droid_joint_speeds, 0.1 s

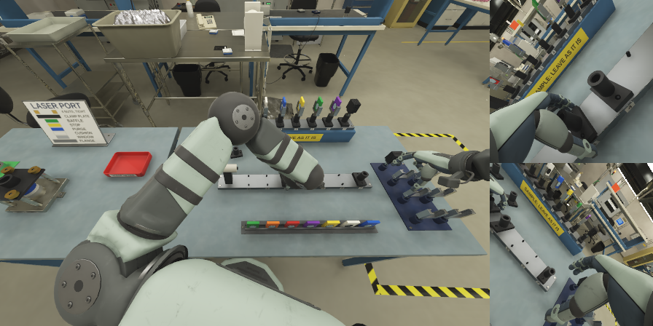R joints 157 48 14 104 28 -18 -59, 523 -331 191, -1 0 -100, 93 36 -1, 73, tips 12 -3 104, 20 82 105, 5 82 105, -9 34 56. L joints 116 -13 50 95 64 10 37, 498 -15 29, 2 -3 -100, -94 -34 0, 67, tips 13 2 105, 20 -78 106, 5 -78 105, -9 -36 48. Torso joints 714. Base. Head 20 54. Camera 124 23 598, 56 20 -81, 34 -94 0

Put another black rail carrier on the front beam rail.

[0.00, 0.00, 0.00, 0.00, 0.00, 0.00, 0.00, 0.09, 0.000, 0.000, 0.000, 0.000, 0.000, 0.000, 0.000, 0.000, 0.000, 0.000, 0.000, 0.000, 0.06, 0.03, 0.03, 0.05, 0.02, -0.03, 0.01, 0.09, 0.000, 0.000, 0.000, 0.000, 0.000, 0.000, 0.000, -0.012, 0.001, 0.000, 0.001, 0.010, 0.001, 0.000, 0.000, 0.00, 0.00, 0.00]
